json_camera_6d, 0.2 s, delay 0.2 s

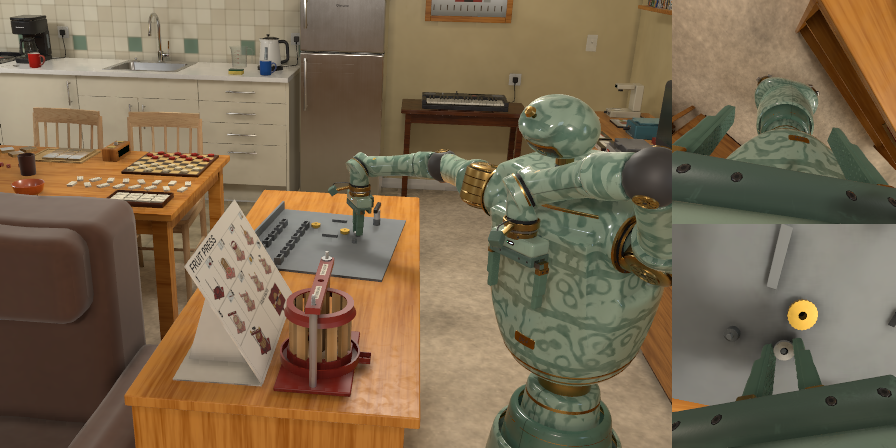R 70 19 2262, -3 94 35, -30 -34 89, 22. L 354 131 1404, -1 94 35, -52 -30 80, 110. Base. Camera 832, 2 -94 -35
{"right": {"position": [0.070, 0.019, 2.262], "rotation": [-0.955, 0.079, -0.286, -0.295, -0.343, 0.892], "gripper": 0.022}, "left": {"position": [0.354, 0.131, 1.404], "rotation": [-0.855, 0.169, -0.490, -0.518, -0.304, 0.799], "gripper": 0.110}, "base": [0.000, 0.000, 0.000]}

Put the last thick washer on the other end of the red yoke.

{"right": {"position": [0.070, -0.010, 2.235], "rotation": [-0.955, 0.078, -0.286, -0.296, -0.344, 0.891], "gripper": 0.000}, "left": {"position": [0.354, 0.131, 1.404], "rotation": [-0.855, 0.169, -0.490, -0.518, -0.304, 0.800], "gripper": 0.110}, "base": [0.000, 0.000, 0.000]}
